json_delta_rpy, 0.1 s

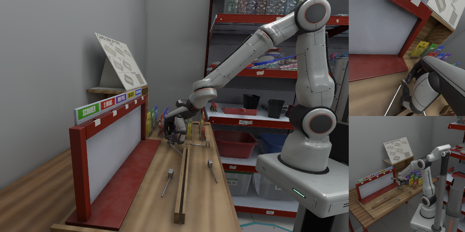R 510 -276 25, 7 4 -100, 38 -92 -1, 5, tips 25 47 154, 26 82 157, 9 64 89, -14 60 80, -31 59 73. Base. Camera 747 511 356, -28 -93 -24, -96 28 4

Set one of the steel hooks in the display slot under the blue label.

{"arm": {"position": {"x": 0.5, "y": 3.2, "z": 13.2}, "rotation": {"roll": -0.6, "pitch": 1.3, "yaw": 1.7}, "grip": 0.00, "index": {"index_x": 0.0, "index_y": -1.5, "index_z": -0.5}}}
